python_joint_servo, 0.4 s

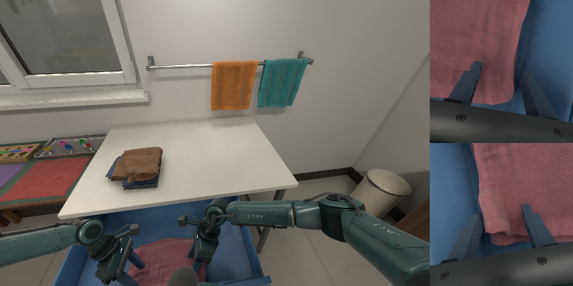R joints 49 22 -90 85 -96 57 -30, 326 29 703, -30 46 -84, 94 0 -34, 53. L joints 63 52 -110 94 108 -48 -59, 320 192 705, -30 -45 -84, -94 0 33, 52. Torso joints 395. Base. Camera 115 -13 1337, 79 -12 -60, -15 -99 0
right.servo_j([0.851, 0.379, -1.564, 1.487, -1.679, 0.990, -0.522])
right.gripper.move(0.053)
left.servo_j([1.100, 0.909, -1.916, 1.649, 1.885, -0.839, -1.035])
left.gripper.move(0.052)
torso.move(0.395)
base.move(0.000, 0.000, 0.000)

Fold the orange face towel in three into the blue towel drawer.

right.servo_j([0.937, 0.473, -1.534, 1.678, -1.703, 1.038, -0.418])
right.gripper.move(0.056)
left.servo_j([1.211, 1.025, -1.886, 1.799, 1.852, -0.904, -0.972])
left.gripper.move(0.056)
